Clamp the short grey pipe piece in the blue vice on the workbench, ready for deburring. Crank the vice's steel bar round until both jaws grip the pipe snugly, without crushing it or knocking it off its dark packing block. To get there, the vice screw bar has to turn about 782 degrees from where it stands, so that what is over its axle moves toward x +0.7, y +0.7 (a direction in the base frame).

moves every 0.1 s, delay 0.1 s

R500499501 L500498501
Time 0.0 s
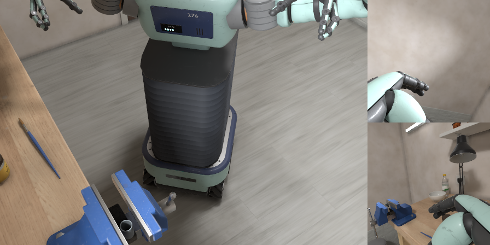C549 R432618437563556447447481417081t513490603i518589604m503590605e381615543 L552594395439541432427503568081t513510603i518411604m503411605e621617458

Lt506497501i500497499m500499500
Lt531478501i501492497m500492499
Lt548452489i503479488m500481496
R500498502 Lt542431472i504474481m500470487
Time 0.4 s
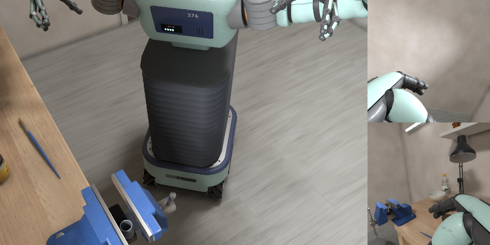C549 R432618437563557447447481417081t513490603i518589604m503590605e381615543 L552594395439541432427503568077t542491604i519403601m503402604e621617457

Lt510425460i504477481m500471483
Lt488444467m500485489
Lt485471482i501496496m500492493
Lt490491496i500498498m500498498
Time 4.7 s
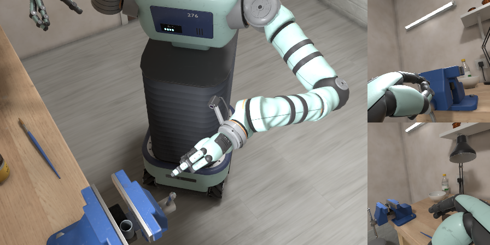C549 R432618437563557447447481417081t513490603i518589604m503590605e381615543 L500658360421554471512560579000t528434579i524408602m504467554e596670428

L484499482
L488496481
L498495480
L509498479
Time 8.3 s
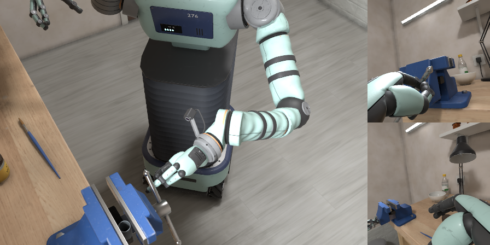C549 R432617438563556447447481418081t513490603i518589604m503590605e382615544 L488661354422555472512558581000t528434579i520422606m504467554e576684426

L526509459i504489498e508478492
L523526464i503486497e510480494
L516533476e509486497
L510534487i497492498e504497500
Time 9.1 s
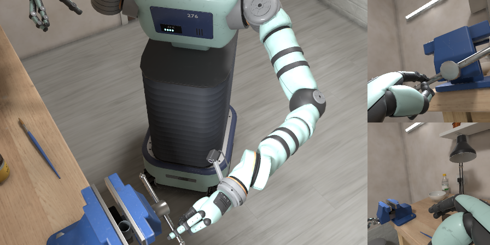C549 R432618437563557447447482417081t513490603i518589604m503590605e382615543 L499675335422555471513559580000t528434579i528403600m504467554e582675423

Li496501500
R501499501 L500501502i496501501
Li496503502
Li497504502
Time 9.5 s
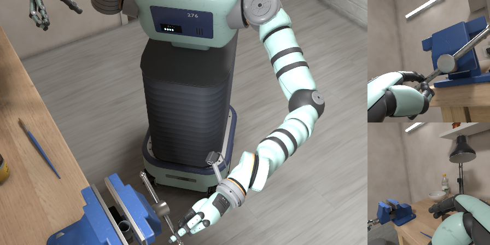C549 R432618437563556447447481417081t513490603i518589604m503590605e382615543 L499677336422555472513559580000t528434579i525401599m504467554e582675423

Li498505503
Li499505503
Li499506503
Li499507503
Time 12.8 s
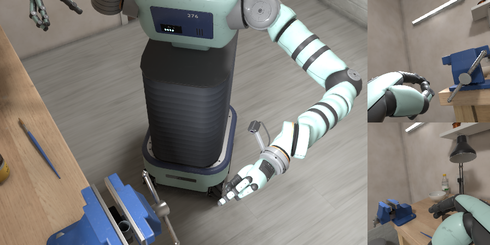C549 R432618437563557447447481417081t513490603i518589604m503590605e381615543 L523668351422555472513559580000t528434579i524407602m504467554e608669436

L500497502
hold
L500498502
hold
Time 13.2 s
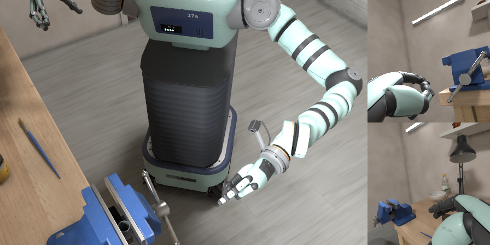C549 R432618437563557447447481417081t513490603i518589604m503590605e381615543 L523668351422555472513559580000t528434579i524407602m504467554e608669436

hold
hold
hold
hold
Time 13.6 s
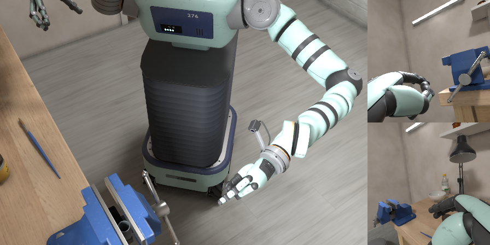C549 R432618437563557447447481417081t513490603i518589604m503590605e381615543 L523668351422555472513559580000t528434579i524407602m504467554e608669436

hold
hold
hold
hold
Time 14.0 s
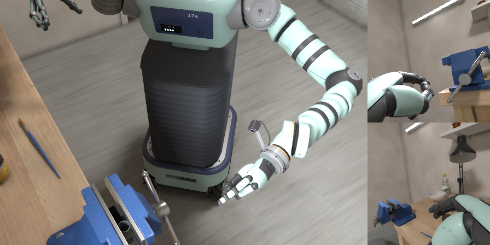C549 R432618437563557447447481417081t513490603i518589604m503590605e381615543 L523668351422555472513559580000t528434579i524407602m504467554e608669436

done
